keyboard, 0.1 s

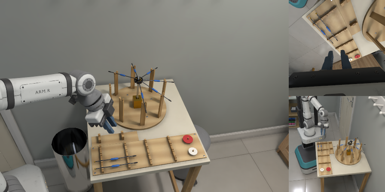R -73 688 556, 39 92 0, 24 -10 96, 20. Camera 880, 4 69 73, 100 -6 0

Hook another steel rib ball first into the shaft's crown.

> a3 f19 s6 k1 q4
